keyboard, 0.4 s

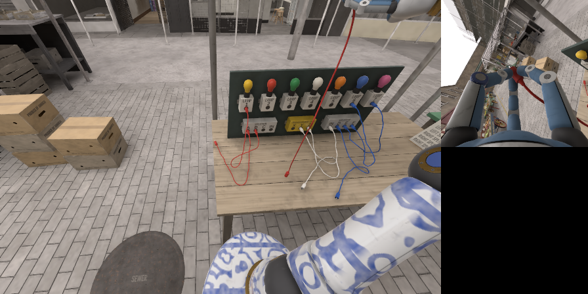R 297 30 520, -78 -1 62, -1 100 0, 11, tips 0 -12 145, 15 5 147, -13 5 146. Base. Head 0 46. Camera 774, 0 72 70, 100 0 0

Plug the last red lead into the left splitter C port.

> x11 B 27 -62 3.3
